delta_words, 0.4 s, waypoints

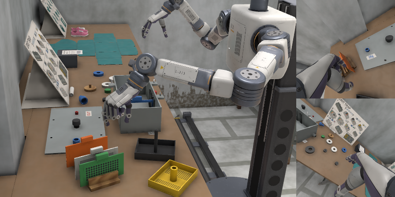R 51 534 2047, 0 100 0, -98 0 -18, 96, tips 15 -12 123, 21 106 124, 4 106 125, -13 107 122, -28 104 102. L -90 611 1196, 0 100 1, 92 -1 39, 34, tips 15 -13 124, 15 -81 125, 6 -43 74, -10 -40 66, -21 -39 60. Base. Camera 752, 1 40 92, 100 -3 0

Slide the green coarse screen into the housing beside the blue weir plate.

R right 0t500500500i500500500r500500500 L left 32 down 2 near 152 ccw 7 close 1t500500500i499500500m500500500r500500500l500500500 B500500500
